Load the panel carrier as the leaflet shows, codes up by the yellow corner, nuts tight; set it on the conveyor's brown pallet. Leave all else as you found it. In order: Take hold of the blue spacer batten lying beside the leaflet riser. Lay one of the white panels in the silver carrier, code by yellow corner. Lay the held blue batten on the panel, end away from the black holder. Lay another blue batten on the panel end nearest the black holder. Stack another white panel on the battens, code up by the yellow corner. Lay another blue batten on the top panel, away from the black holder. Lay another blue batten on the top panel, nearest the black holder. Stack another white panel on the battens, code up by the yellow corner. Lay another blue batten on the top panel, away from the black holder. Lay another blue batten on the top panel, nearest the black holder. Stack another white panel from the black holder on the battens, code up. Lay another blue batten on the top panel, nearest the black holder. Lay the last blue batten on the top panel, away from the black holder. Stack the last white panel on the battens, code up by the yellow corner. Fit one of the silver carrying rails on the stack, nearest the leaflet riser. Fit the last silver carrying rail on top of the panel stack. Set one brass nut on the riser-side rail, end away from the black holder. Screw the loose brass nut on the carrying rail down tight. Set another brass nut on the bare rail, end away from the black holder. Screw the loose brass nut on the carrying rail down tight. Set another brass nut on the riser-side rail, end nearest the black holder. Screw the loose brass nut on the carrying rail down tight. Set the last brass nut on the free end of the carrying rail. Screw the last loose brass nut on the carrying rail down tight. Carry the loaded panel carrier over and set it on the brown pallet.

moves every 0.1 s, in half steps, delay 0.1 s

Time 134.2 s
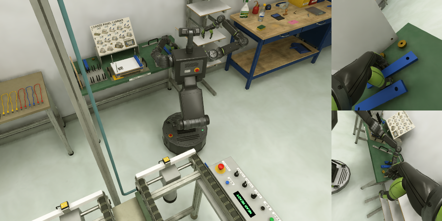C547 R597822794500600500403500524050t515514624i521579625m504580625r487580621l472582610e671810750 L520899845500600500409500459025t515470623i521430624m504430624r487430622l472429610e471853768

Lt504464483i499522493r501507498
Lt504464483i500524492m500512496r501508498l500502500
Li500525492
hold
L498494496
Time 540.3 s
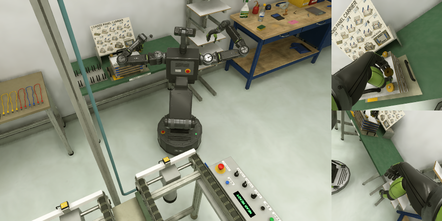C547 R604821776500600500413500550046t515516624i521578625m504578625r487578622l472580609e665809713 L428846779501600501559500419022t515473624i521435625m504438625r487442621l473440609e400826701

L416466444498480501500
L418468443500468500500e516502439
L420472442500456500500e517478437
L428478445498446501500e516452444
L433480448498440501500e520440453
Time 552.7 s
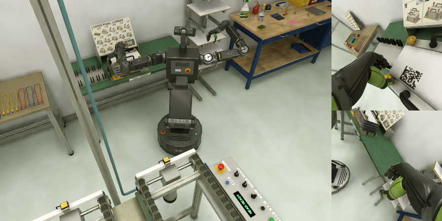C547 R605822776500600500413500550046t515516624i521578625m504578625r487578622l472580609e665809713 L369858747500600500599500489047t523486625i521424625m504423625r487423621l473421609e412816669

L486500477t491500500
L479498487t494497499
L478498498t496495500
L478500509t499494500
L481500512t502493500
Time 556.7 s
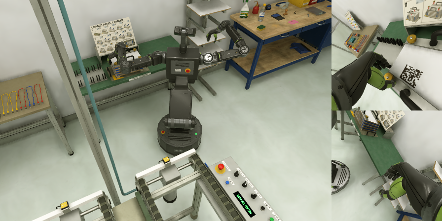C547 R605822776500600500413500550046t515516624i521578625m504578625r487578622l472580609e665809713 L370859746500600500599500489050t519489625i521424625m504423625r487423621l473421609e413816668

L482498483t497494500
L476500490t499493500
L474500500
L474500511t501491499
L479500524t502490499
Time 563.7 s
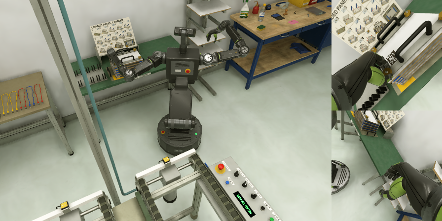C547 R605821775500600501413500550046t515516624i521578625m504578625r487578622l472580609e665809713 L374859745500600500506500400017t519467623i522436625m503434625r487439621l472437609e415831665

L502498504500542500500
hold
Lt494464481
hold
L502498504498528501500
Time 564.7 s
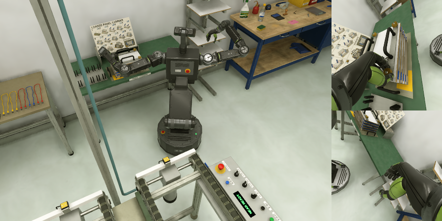C547 R604821776500600500413500550046t515516624i521578625m504578625r487578622l472580609e665809713 L374859745501600501441501419016t522467623i522436625m504435625r487439621l472437609e407830677

Lt490464481
Lt496481493i499510497m501508497
Lt501500500i500498501m500501500
Lt501503500i500495501m500499500r500498500l500498500
Lt500504500i500494500m500497500r500495500l500495500
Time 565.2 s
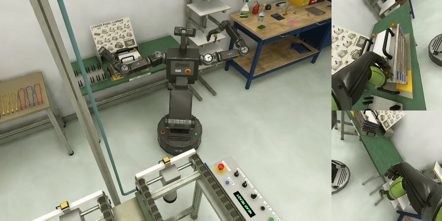C547 R604821775500600501413500550046t515516624i521578625m504578625r487578622l472580609e665809713 L374859745501600501441501420018t522468624i523437625m504434626r487439621l472436609e407829678

L502498504498500501500t498512500i499488500m500490499r500489500l500488500
Lt494515500i499489500r500488500l500487500
Lt493513500i499493500m500494500r500490500
Lt495505500
hold
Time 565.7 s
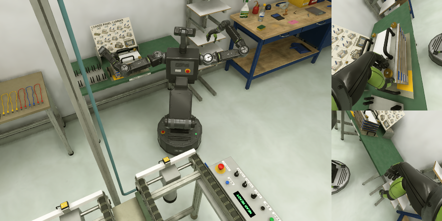C547 R604821776500600500413500550046t515516624i521578625m504578625r487578622l472580609e665809713 L374859745500600501440501420045t516484624i521424625m504424625r487424621l472422609e407829678

Lt499498501
L502498499498476501500e510510483
L502500499498430501500
L503498501500400500500
L503496501500390500500
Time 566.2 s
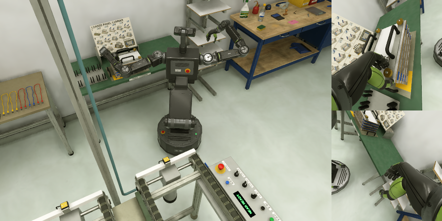C547 R604821776500600500413500550046t515516624i521578625m504578625r487578622l472580609e665809713 L374859745500600499471499404044t515483625i521424625m504424625r487423621l472422609e413831668

L503496503502414499500e537488448
L503496503503458501500
hold
L500500504
hold
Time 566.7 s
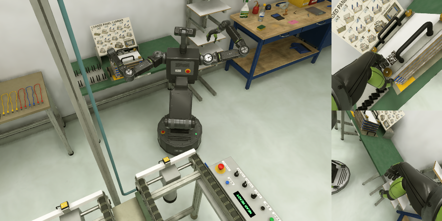C547 R605821776500600500413500550046t515516624i521578625m504578625r487578622l472580609e665809713 L374859745500600500520500402044t515483625i521424625m504424625r487423621l472422609e418829662

hold
Lt500495500i500504500m500505500r500505500l500506500
hold
Lt500495500i500504501m500505500l500505500
Lt500495500i500504501m500505500r500504500l500505500
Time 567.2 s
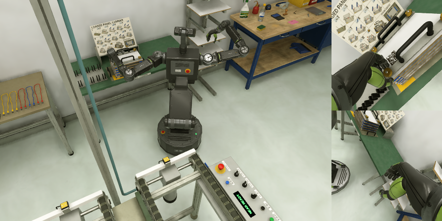C547 R604821776500600501413500550046t515516624i521578625m504578625r487578622l472580609e665809713 L374859745500600500519500402035t515478625i521428625m504429625r487428621l472427609e418829662

Lt500495500i500505500m500505500r500504500l500505500
Lt500495500i500507500m500505500r500504500l500505500
Lt500495500i500507500m500505500r500504500l500505500
Lt500495500i500506500m500500499r500504500l500505500
Lt500492498i499505499m500503499r500507500l500505500
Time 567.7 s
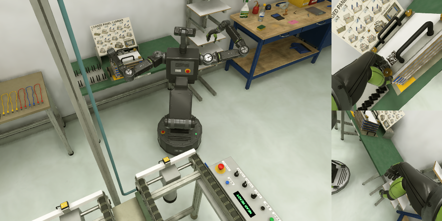C547 R604821776500600500413500550046t515516624i521578625m504578625r487578622l472580609e665809713 L374859746500600500519500402024t515473625i521434626m504433626r487434621l472435609e418829662

Lt502475491i499513495m501507497
Lt503467486i499518493m501510496
Lt503469487
Lt502467485i499520492m500512496
Lt502464482i499523491m500513495
Lt503461480i499525490m501514495
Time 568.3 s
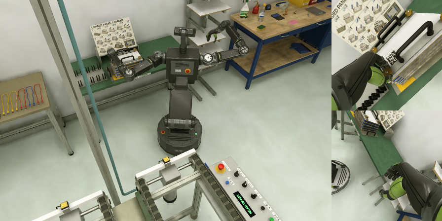C547 R604821776500600500413500550046t515516624i521578625m504578625r487578622l472580609e665809713 L374859745500600500520500402019t517468624i522435625m503434625r487440621l472438609e418829662

Lt502462480
Lt501462480i496522491m502518494r500503500l500502500
L497498503500508500500i495519492m501519493
L498498501498546501500
L495498498500578500500i499520491m502520491
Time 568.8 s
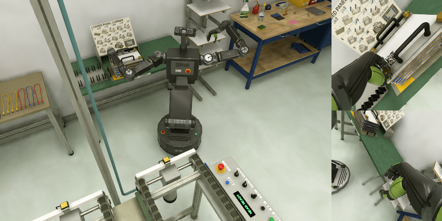C547 R605822776500600501413500550046t515516624i521578625m504578625r487578622l472580609e665809713 L375859745500600500506500400013t520464623i522439625m501433626r487442621l472440609e416830663

L498498501502562499500t498466481i498521490m503520491
L496498502501524502500t495469483m503520491r501506498
Lt492472484r501505498
Lt497476486i501520492m502514495l500502500
L491498493500506500500m500512495r500502499l500503500
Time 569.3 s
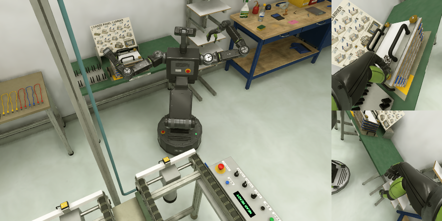C547 R605822776500600500413500550046t515516624i521578625m504578625r487578622l472580609e665809713 L376859746500600501478501403000t524448617i519445623m505439624r488447620l472441609e413831668

L493498494500544500500m500512495
L498500496498580501500t496479487i497521491m500514495l500503500
L499500498498560501500t496479486
L499498498500524500500t496479486i496524489m501513494l501503500
Lt496478486i498526488
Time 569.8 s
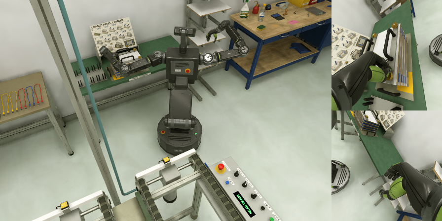C547 R604822776500600500413500550046t515516624i521578625m504578625r487578622l472580609e665809713 L375859747500600501440501420000t525446617i521442625m503444624r488448619l472445609e407829677

L500498494
Lt498480487i499525489m501511495
L499498498t495491495i500515494m501504498r500494502l498494501
L500496500t491517505i501496499m500490500r500485503l498483501
L500486500500500500500t490536507i501484500m500481501r500481502l499480501
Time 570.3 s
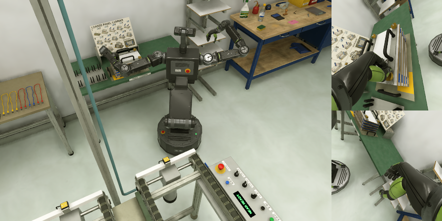C547 R604822776500600500413500550046t515516624i521578625m504578625r487578622l472580609e665809713 L376859747500600501440501420000t525447618i519441625m504443624r488442621l471439610e407829677

L498474501500498500500t489539507i501482500m500481501r500481501l500485500
L495480498500486500500t488541505i501486501m500487501l501490499e504504494
L496496500499474498500t492529500r500493500l501493499
L498500501500468500500t499505500i501498500
L503498501500468500500t502495500
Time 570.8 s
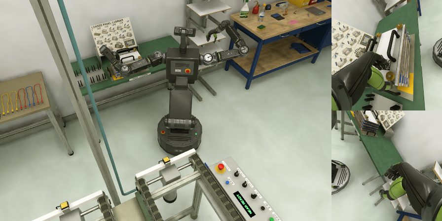C547 R604821776500600500413500550046t515516624i521578625m504578625r487578622l472580609e665809713 L375856747500600501454501411055t512493624i521423626m504423625r488422622l472420609e409830675

L504496500500468500500t502491501
L503496501498470501500
L501498502500470500500t501498500
L501498502500468500500
L503498501500468500500
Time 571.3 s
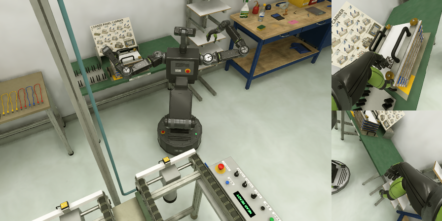C547 R604821776500600500413500550046t515516624i521578625m504578625r487578622l472580609e665809713 L375855747500600501482501402046t515484624i521423625m504422625r488422622l472420609e412830669

L503498501500468500500
L501498502500470500500
L501498502500470500500
L501498502500468500500
L501498502500470500500
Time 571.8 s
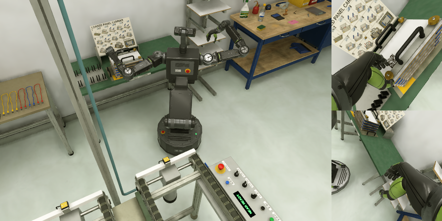C547 R604821776500600500413500550046t515516624i521578625m504578625r487578622l472580609e665809713 L375855747500600501512501401046t515484624i521423625m504422625r488422622l472420609e416828663

L503498501500482500500
hold
hold
hold
L494500500
L486500497
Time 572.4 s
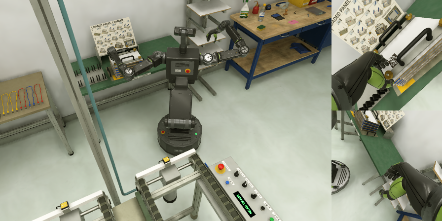C547 R604821776500600500413500550046t515516624i521578625m504578625r487578622l472580609e665809713 L375855747500600501520501402046t515484624i521423625m504422625r488422622l472420609e417827662

L490506498
L498512501498500501500
L501516502
L501514502
Le502512499
